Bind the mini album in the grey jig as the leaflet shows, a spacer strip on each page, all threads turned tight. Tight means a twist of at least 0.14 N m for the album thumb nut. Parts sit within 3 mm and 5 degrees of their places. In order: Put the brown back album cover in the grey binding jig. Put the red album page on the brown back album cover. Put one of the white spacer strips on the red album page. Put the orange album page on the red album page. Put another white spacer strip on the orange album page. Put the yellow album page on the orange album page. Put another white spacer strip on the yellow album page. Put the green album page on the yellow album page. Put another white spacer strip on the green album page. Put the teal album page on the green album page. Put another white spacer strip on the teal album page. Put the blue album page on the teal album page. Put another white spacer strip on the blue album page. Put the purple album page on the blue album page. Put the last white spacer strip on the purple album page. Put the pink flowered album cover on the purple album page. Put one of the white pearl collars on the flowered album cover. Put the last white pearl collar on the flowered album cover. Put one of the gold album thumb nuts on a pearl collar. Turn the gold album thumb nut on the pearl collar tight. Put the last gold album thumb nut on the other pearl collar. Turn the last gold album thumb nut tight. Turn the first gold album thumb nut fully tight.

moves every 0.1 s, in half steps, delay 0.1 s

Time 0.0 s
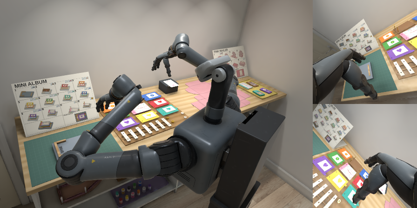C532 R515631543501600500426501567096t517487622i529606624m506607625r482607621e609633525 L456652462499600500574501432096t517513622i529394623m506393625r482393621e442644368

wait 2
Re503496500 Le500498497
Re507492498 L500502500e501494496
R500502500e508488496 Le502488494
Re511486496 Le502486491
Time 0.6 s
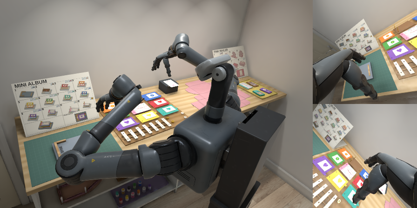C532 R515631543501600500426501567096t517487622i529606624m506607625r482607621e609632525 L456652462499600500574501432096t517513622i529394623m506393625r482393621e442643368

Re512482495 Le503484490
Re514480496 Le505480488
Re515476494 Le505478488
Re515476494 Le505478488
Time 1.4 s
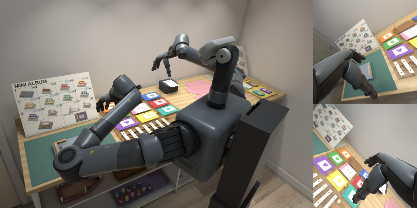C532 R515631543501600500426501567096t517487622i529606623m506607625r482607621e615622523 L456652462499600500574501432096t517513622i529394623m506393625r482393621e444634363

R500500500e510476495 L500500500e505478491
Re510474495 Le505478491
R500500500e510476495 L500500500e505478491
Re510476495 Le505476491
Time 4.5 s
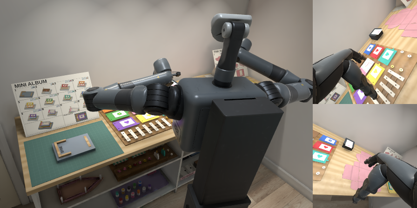C532 R611631550500600499484501599096t517487622i529606623m506607625r482607621e679612468 L515652523500600501516501401096t517513622i529394623m506393625r482393621e444624449

B505500429
B505500435
L498500500 B504500442
B503500448
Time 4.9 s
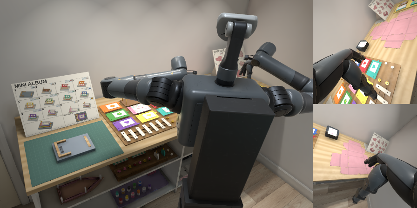C532 R641631538500600499506501600096t517487622i529606623m506607625r482607621e690612444 L542652533500600501494501400096t517513622i529394623m506393625r482393621e456624476

B503500457
R498498499 L497498497 B503500465
B502500475
R496500501 L496500501 B501500483
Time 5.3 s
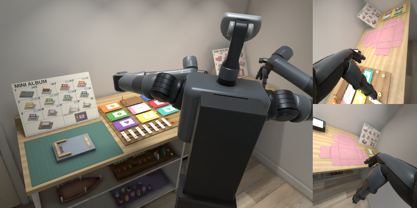C532 R659631528500600499519501598096t517487622i529606623m506607625r482607621e694612427 L559652536500600501481501402096t517513622i529394623m506393625r482393621e466624491

R495500504500498500500 L496500501
R496498501
hold
hold
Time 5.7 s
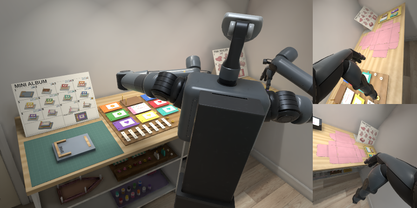C532 R662631525500600499522501598096t517487622i529606623m506607625r482607621e694612424 L563652536500600501478501403096t517513622i529394623m506393625r482393621e469624494

hold
L500500500
hold
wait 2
E513500
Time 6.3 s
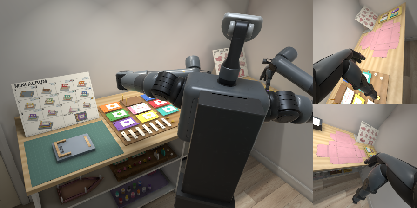C532 R662631526500600499521501598096t517487622i529606623m506607625r482607621e694612424 L562652536500600501478501402096t517513622i529394623m506393625r482393621e468624494

E540501
E574502
E605503
E626504
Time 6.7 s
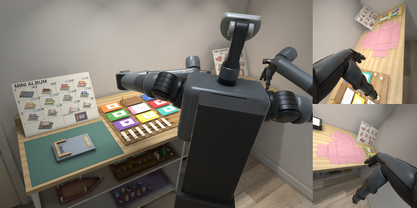C532 R662631526500600499521501598096t517487622i529606623m506607625r482607621e694612424 L562652536500600501478501402096t517513622i529394623m506393625r482393621e468624494

E633504
E623504
E598503
E563502
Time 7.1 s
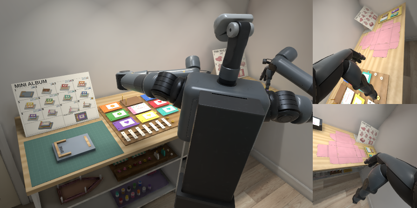C532 R662631525500600499521501598096t517487622i529606623m506607625r482607621e694612424 L562652536500600501478501402096t517513622i529394623m506393625r482393621e468624494

hold
hold
hold
hold
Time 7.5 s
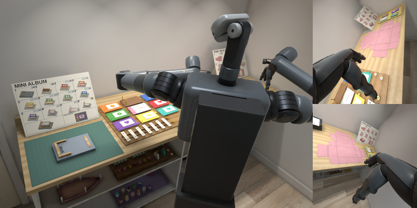C532 R662631525500600499521501598096t517487622i529606623m506607625r482607621e694612424 L562652536500600501478501402096t517513622i529394623m506393625r482393621e468624494

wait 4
Lr501516502
Lr504543493
Lr505562466
Lr503547449
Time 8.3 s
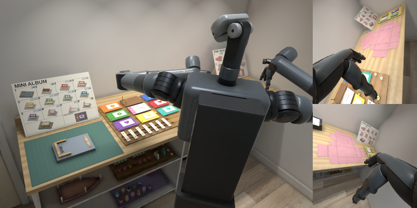C532 R662631525500600499521501598096t517487622i529606623m506607625r482607621e694612424 L562652536500600501478501402096t517513622i529394623m506393625r484413622e468624494

Lr501522459
hold
Lr500501493
Lt500499500m500501500r500500495
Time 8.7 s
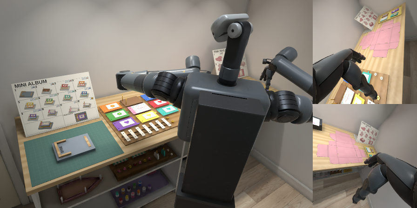C532 R662631525500600499521501598096t517487622i529606623m506607625r482607621e694612424 L562652536500600501478501402096t517513622i529394623m506393625r487460572e468624494

L490504505500494500500
L474510512500488500500
L456514522500484500500
L443520528500482500500
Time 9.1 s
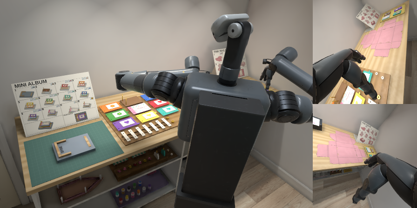C532 R662631525500600499521501598096t517487622i529606623m506607625r482607621e694612424 L560653538500600501482501402096t517512622i529394623m506394625r487460567e467624493

L430526537500484500500
L420530542500484500500
L413530545502484501500e456472456
L413530545502484501500e462470460
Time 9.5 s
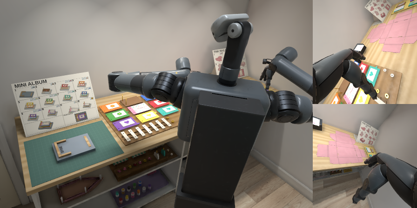C532 R662631525500600499521501598096t517487622i529606623m506607625r482607621e694612424 L545658545500600501495501400096t517512622i529394623m506394625r487460567e459622485

L412530546500482500500e468474464
L413532545500482500500
L413530545502484501500
L413530545502484501500
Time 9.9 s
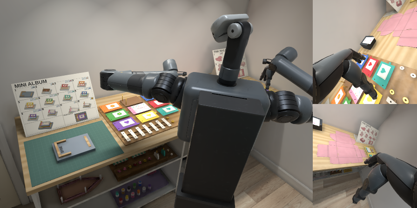C532 R662631525500600499521501598096t517487622i529606623m506607625r482607621e694612424 L525665555500600501508501400096t517512622i529394623m506394625r487460567e452616477

L415530546500482500500
L415532546500482500500
L413532545502484501500
L412530547502484501500e498496496
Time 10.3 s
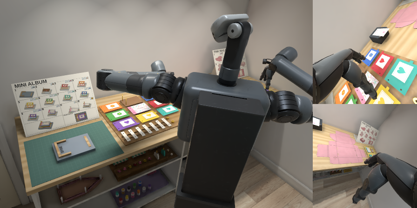C532 R662631525500600499521501598096t517487622i529606623m506607625r482607621e694612424 L506672565500600500520500402096t517512622i529394623m506394625r487460567e449615473

L413530545502482501500
L413530545503482499500
L414534543500482500500
L413532545500484500500
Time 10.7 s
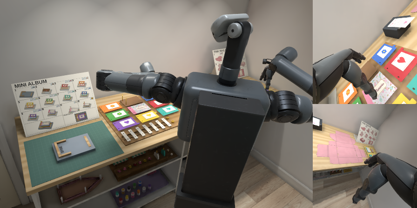C532 R662631525500600499521501598096t517487622i529606623m506607625r482607621e694612424 L487679575500600501533501406096t517512622i529394623m506394625r487460567e449616472

L417540542502484501500
L424550540502482501500
L444558529502482501500
L473564514502484501500
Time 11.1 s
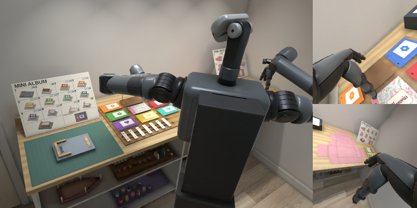C532 R661631525500600499521501598096t517487622i529606623m506607625r482607621e694612424 L468688584499600501545501410096t517512622i529394623m506394625r487460567e453622475

L492556505502484501500
L500540500502484501500
L503522499500488500500
hold
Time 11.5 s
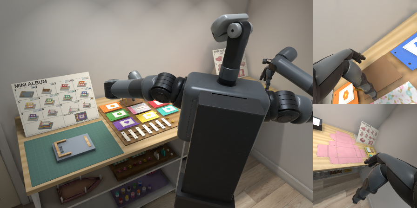C532 R662631526500600499521501598096t517487622i529606623m506607625r482607621e694612424 L464700586499600501555502417096t517512622i529394623m506394625r487460567e457630478

L500500500
hold
hold
hold
L498516503502504501500e502500504
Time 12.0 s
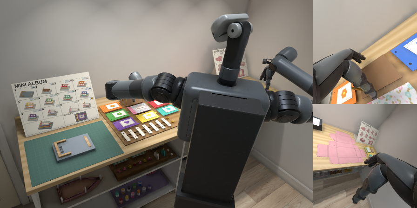C532 R662631525500600499521501598096t517487622i529606623m506607625r482607621e694612424 L465701586499600501557501418096t517512622i529394623m506394625r487460567e458631478

L497530505502506501500
L498528503500504500500
L501520503
L499512502
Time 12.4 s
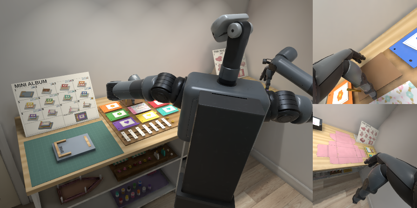C532 R661631526500600499521501598096t517487622i529606623m506607625r482607621e694612424 L464706587499600501554502416096t517512622i529394623m506394625r487460567e459632479

L499508502
L497504505
L495502508t500502499
L494502510t500502499
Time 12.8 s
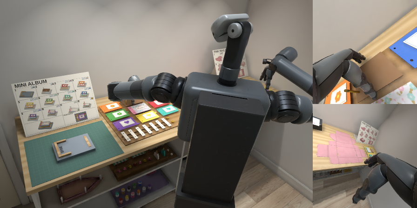C532 R662631525500600499521501598096t517487622i529606623m506607625r482607621e694612424 L464707588499600502554502416096t517513622i529394623m506394625r487460567e460633480

L495500508t500502500
L499502502
L501504494
L501506494t500497501
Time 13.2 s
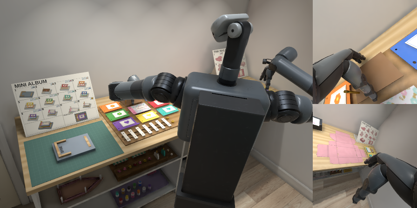C532 R662631526500600499521501598096t517487622i529606623m506607625r482607621e694612424 L463708589499600501554502416096t517515621i529394623m506394625r487460567e461633481

L499508497
hold
Lt500498501
hold
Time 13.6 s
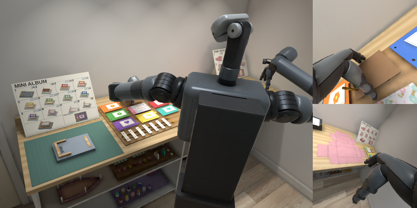C532 R662631525500600499521501598096t517487622i529606623m506607625r482607621e694612424 L463709588499600501554502416096t517513622i529394623m506394625r487460567e461634480

Lt500495502i500504501m500504500
Lt500496501
Li500504501
hold
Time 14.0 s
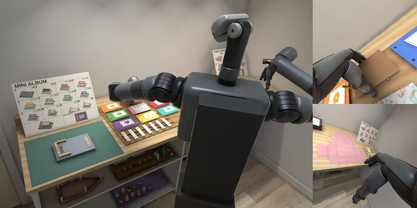C532 R662631525500600499521501598096t517487622i529606623m506607625r482607621e694612424 L463709588499600502554502416095t517509623i529397624m506397625r487460567e461634480

Lm500501500
Lt500498501
hold
L500502500i500502501
L500504500m500505500
Li500501500
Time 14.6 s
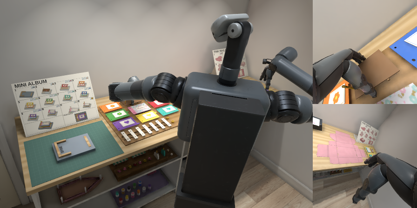C532 R662631525500600499521501598096t517487622i529606623m506607625r482607621e694612424 L463709588499600502554502416095t517509623i529397625m506398624r487460567e461634480

Lm500501500
Lt500493502i500502501m500501501r500500498
Lt500489503i500503501m500503501r500500497
Lr500500497
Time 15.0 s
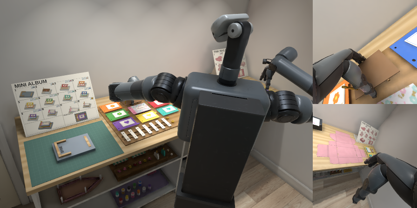C532 R662631525500600499521501598096t517487622i529606623m506607625r482607621e694612424 L463709588499600502554502416094t517509623i529398625m506399625r487460566e461634481

Lr500500497
Li500504501r500500497
Lt501491502r500500497
hold
L500502500m500504500r500500497
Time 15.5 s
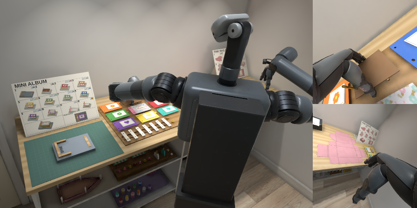C532 R662631525500600499521501598096t517487622i529606623m506607625r482607621e694612424 L463709588499600502554502416093t517508623i529398625m506399625r487460561e461634481

Le503510495
Le511530490
Lr500499498e518544486
L498502499e524550484
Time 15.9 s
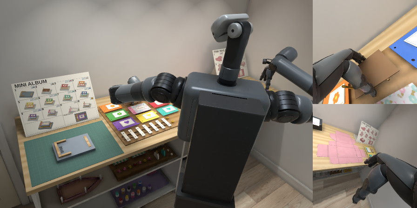C532 R662631525500600499521501598096t517487622i529606623m506607625r482607621e694612424 L464709588499600502554502416093t517508623i529398625m506399625r487460559e462637480

Le528550485
L496502500t500492502r500499499e533548488
Le539546491
L497502498e543546491
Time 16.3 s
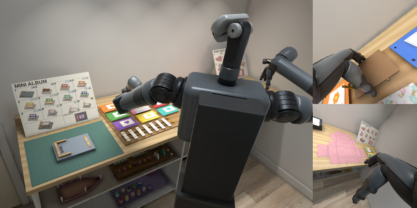C532 R662631525500600499521501598096t517487622i529606623m506607625r482607621e694612424 L464709588499600502554502416093t517508623i529398625m506399625r487458557e470650476

L497504498e545542495
L497504498e549538497
L497504498e552534500
L497504498e554530503
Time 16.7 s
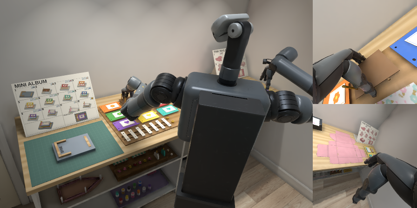C532 R662631525500600499521501598096t517487622i529606623m506607625r482607621e694612424 L464709588499600502554502416093t517508623i529398625m506399625r487458557e478656476

L497504498e555526506
L497504498500498500500e539518505
Le516508501
L497502498
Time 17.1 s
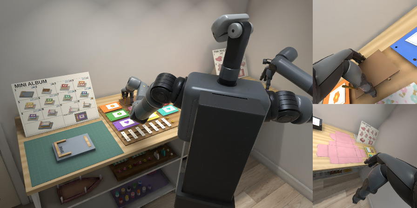C532 R662631525500600499521501598096t517487622i529606623m506607625r482607621e694612424 L464709588499600502554502416093t517508623i529398625m506399625r487458557e488661477

L497500498
L498498499
hold
L500494500
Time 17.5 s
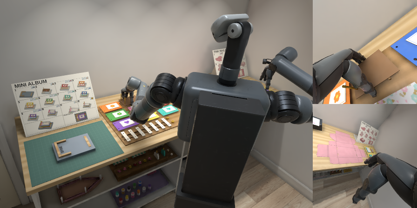C532 R662631525500600499521501598096t517487622i529606623m506607625r482607621e694612424 L464708588499600502555502416093t517508623i529398625m506399625r487458557e488662477

L500490500
L498484499
L498478492
L497472475
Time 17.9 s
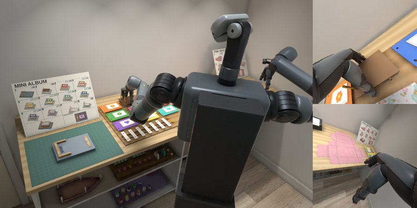C532 R661631526500600499521501598096t517487622i529606623m506607625r482607621e694612424 L463705587499600502555502416093t517508623i529398625m506399625r487458557e488662476

L497468456
L495468433
L493472413
L493482401499502502500
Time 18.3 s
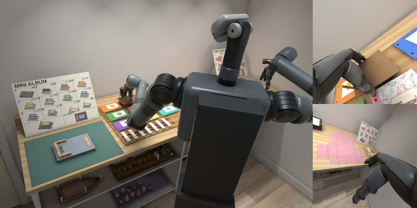C532 R662631526500600499521501598096t517487622i529606623m506607625r482607621e694612424 L463700576499600502555502416093t517508623i529398625m506399625r487458557e486665468

L494490397
L494494397
L492498396
L492500396
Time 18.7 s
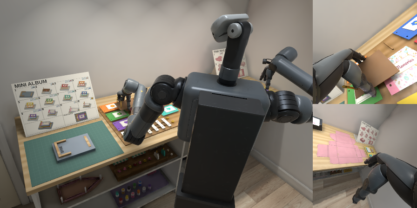C532 R662631525500600499521501598096t517487622i529606623m506607625r482607621e694612424 L461698554499600502554503416093t517508623i529398625m506399625r487458557e484671447

L492500396e501496400
L488500398e501490400
L481500401e505484404
L466500408
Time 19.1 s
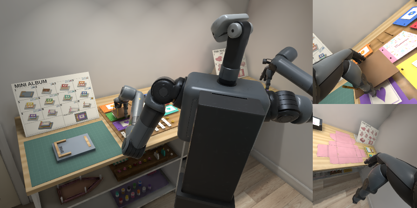C532 R662631525500600499521501598096t517487622i529606623m506607625r482607621e694612424 L459698532499600502554503416093t517508623i529398625m506399625r487458557e485670425

L447500415
L435500422
L431498426
L430498428499500502500
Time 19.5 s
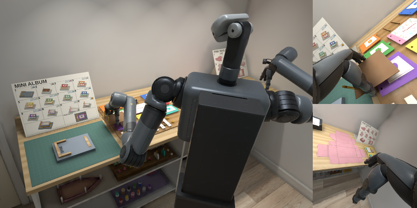C532 R662631525500600499521501598096t517487622i529606623m506607625r482607621e694612424 L447698513500600502554502416093t517508623i529398625m506399625r487458557e486665407

L427498428
L427498428
L427498428
L427498428e496470465
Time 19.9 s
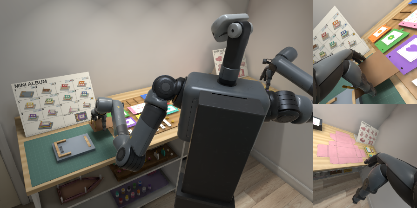C532 R662631525500600499521501598096t517487622i529606623m506607625r482607621e694612424 L431698497499600501555502416093t517508623i529398625m506399625r487458557e484658396

L427498428
L428498429
L428498429
L434498435e495484485
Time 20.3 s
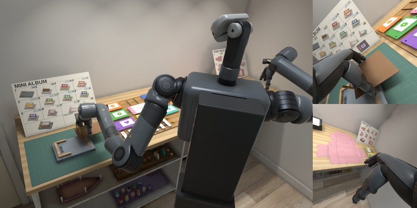C532 R662631525500600499521501598096t517487622i529606623m506607625r482607621e694612424 L415698481499600501555502416093t517508623i529398625m506399625r487458557e483650389

L445498445e504500498
L462500460e502502501
L474498474
L485498486
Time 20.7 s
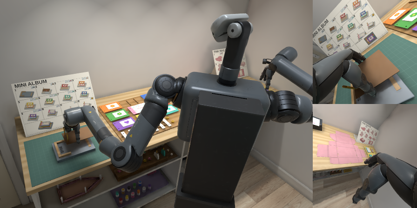C532 R661631525500600499521501598096t517487622i529606623m506607625r482607621e694612424 L404698470499600501555502416093t517508623i529398625m506399625r487458557e482648387

hold
hold
L500500500
L500500500500502500500
L500504496498504499500
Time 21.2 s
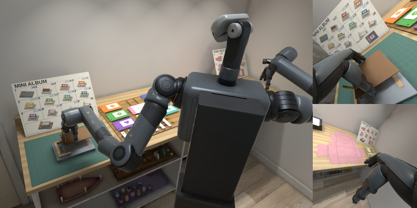C532 R662631525500600499521501598096t517487622i529606623m506607625r482607621e694612424 L403698469499600501555501416093t517508623i529398625m506399625r487458557e481647387

L501512487498504496500e501504503
L499522478495504492500e508516510
L500528477495504492500e506514509
L502526482496504495500e503504502
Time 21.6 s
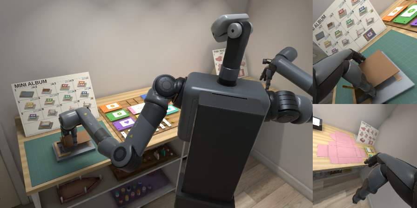C532 R662631525500600499521501598096t517487622i529606623m506607625r482607621e694612424 L404702465503600498552497414093t517508623i529398625m506399625r487458557e482649388

L500518488
L500512496
L500510500
L499506502
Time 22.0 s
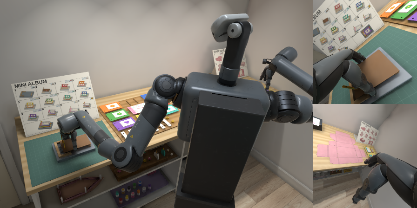C532 R662631525500600499521501598096t517487622i529606623m506607625r482607621e694612424 L404705463504600497551496414093t517508623i529398625m506399625r487458557e482649388

L498502503
L499502502503500502500
L501504498508500505500t501494501i500504501r500499500
L501504498508500505500t500497501i500502501m500502500
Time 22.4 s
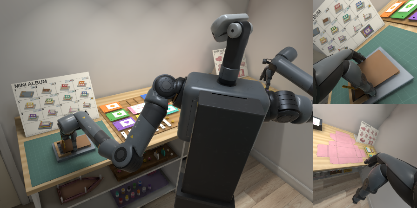C532 R661631526500600499521501598096t517487622i529606623m506607625r482607621e694612424 L403706464503600499551498414093t517508623i529398625m506399625r487458557e482650388

Lt500501500i500499500m500499500r500501500
Li500499500r500501500
Lt500501500i500498499m500498500
Lt500502499i500497499m500496500r500500502
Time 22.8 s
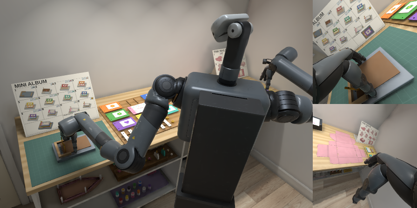C532 R662631525500600499521501598096t517487622i529606623m506607625r482607621e694612424 L403707464501600502551501414095t517509623i529397625m506398625r487459557e484651388

Lm500496500r500501505
Lt500502500r500501505
Lr500501506
Lr500500505
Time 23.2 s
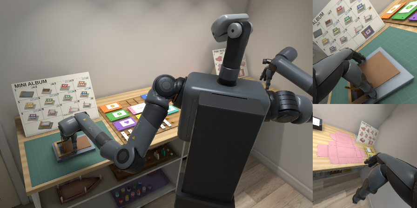C532 R662631525500600499521501598096t517487622i529606623m506607625r482607621e694612424 L403707464501600502551501414096t517511622i529394624m506394625r487460562e484651388

Lr500500504
hold
hold
L502490501
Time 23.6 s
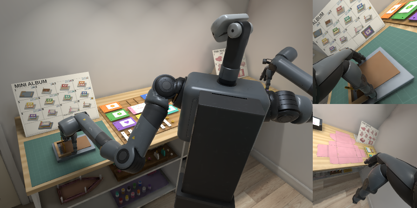C532 R662631525500600499521501598096t517487622i529606623m506607625r482607621e694612424 L403707464501600502551501414096t516512622i529394624m506394625r487460566e484651388

L501480506499500502500
L504484524
L507492545500498500500
L507500564498498499500
